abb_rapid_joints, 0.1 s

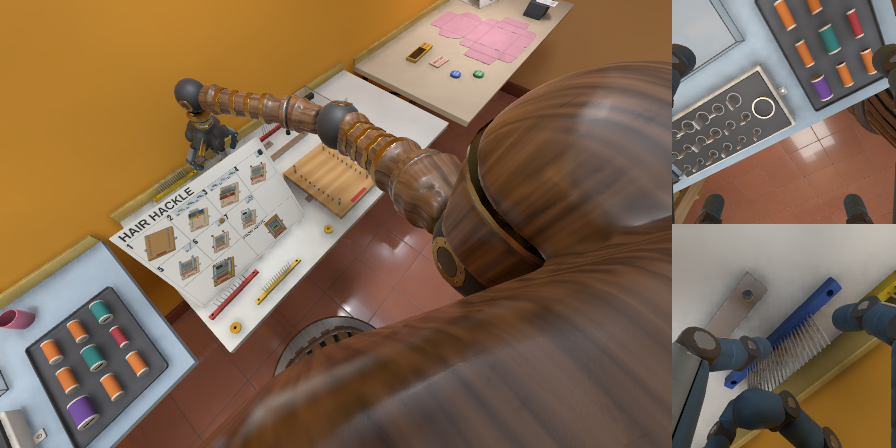R joints 17 67 -76 62 57 -77 28, 895 -49 62, 25 7 -97, 94 24 25, 0, tips 0 -30 179, 70 0 179, 0 -26 114, -70 0 179. L joints 104 91 -76 119 97 -101 135, 413 621 336, 0 0 -100, 50 -87 0, 195, tips 0 110 179, 110 0 179, 0 -110 179, -110 0 179. Torso joints 340. Base. Camera 90 -33 766, 40 -27 -88, -56 -83 0
T_ROB_R: MoveAbsJ [16.5,67.0,-75.9,61.6,56.5,-77.2,28.4], vmax, fine, tool0;
T_ROB_R: g_MoveTo 0.0;
T_ROB_R: Set_thumb [0.0,-29.8,178.5];
T_ROB_R: Set_index [70.1,0.0,178.6];
T_ROB_R: Set_middle [0.0,-25.9,113.6];
T_ROB_R: Set_ring [-69.9,0.0,178.7];
T_ROB_L: MoveAbsJ [104.5,90.8,-76.4,118.6,97.3,-101.2,134.9], vmax, fine, tool0;
T_ROB_L: g_MoveTo 195.4;
T_ROB_L: Set_thumb [0.0,109.7,178.8];
T_ROB_L: Set_index [109.8,0.0,178.8];
T_ROB_L: Set_middle [0.0,-109.8,178.8];
T_ROB_L: Set_ring [-109.8,0.0,178.8];
Set_torso [340.0];
Set_base [0.0,0.0,0.0];

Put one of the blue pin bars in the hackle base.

T_ROB_R: MoveAbsJ [16.5,66.9,-77.4,61.0,56.7,-75.7,28.1], vmax, fine, tool0;
T_ROB_R: Set_index [70.8,0.0,178.8];
T_ROB_R: Set_middle [0.0,-26.0,113.3];
T_ROB_R: Set_ring [-69.8,0.0,178.6];
T_ROB_L: MoveAbsJ [104.5,90.7,-76.5,118.7,97.2,-101.2,134.9], vmax, fine, tool0;
Set_torso [341.1];
Set_base [0.0,-0.2,0.0];
